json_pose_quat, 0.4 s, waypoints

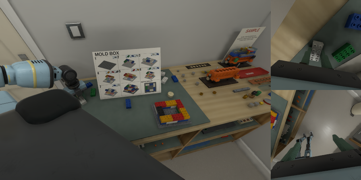R 368 -330 332, 0 0 -100, 0 -100 0, 110. L 313 582 29, 0 0 -100, 98 -22 0, 30. Base. Head 33 45. Camera 127 44 566, 59 38 -71, 54 -84 0
{"right": {"position": [0.368, -0.330, 0.332], "rotation": [0.001, -1.000, 0.000, -0.002], "gripper": 0.110}, "left": {"position": [0.313, 0.582, 0.029], "rotation": [0.002, -0.780, -0.625, 0.000], "gripper": 0.030}, "base": [0.000, 0.000, 0.000], "head": [0.576, 0.787]}

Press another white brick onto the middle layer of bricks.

{"right": {"rotation": [0.000, -1.000, 0.001, 0.000]}, "left": {"position": [0.313, 0.581, 0.045], "rotation": [0.001, -0.780, -0.625, 0.001], "gripper": 0.000}, "head": [0.571, 0.783]}
